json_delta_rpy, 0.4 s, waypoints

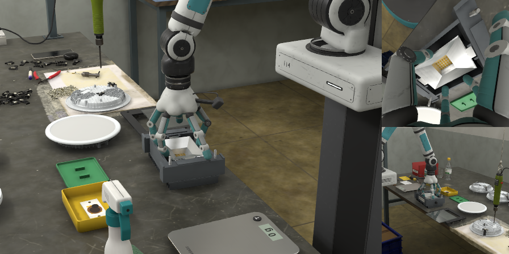R 455 -81 70, 0 0 -100, 99 -16 0, 86, tips 0 -52 146, 111 -36 131, 30 41 146, -30 41 146, -112 -36 129. Camera 1080 1187 716, -42 -82 -39, -89 46 0

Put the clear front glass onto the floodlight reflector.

{"arm": {"position": {"x": 0.1, "y": 0.2, "z": 25.7}, "rotation": {"roll": 0.0, "pitch": -0.1, "yaw": 0.0}, "grip": 0.53, "thumb": {"thumb_x": 0.0, "thumb_y": 2.4, "thumb_z": 0.0}, "index": {"index_x": 1.1, "index_y": -0.3, "index_z": -0.9}, "middle": {"middle_x": -0.3, "middle_y": -0.3, "middle_z": 0.1}, "ring": {"ring_x": 0.8, "ring_y": -1.0, "ring_z": 0.0}, "little": {"little_x": -0.1, "little_y": 0.1, "little_z": -0.1}}}
